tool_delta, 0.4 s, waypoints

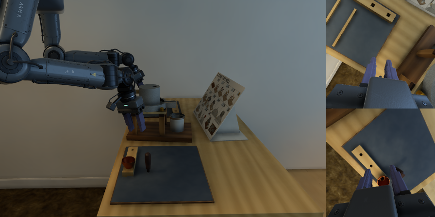R -106 372 872, 21 98 6, 88 -17 -44, 43. L -118 351 1370, 39 91 16, 36 1 -93, 23. Base. Camera 528, 0 32 95, 100 1 0

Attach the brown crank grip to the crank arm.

R455555531504505551500 L500500500 B500500500
